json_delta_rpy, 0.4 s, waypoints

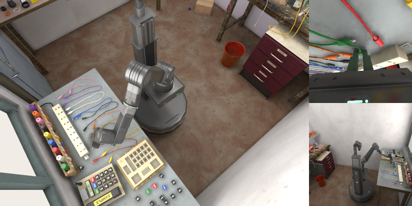R 153 -624 18, -45 -39 -80, 65 -76 0, 10. Base. Camera 617 -469 1155, -34 23 -91, 60 80 -2

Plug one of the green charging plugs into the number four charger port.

{"arm": {"position": {"x": -17.7, "y": 6.8, "z": 47.5}, "rotation": {"roll": -5.7, "pitch": -17.2, "yaw": -11.7}, "grip": 0.00}}
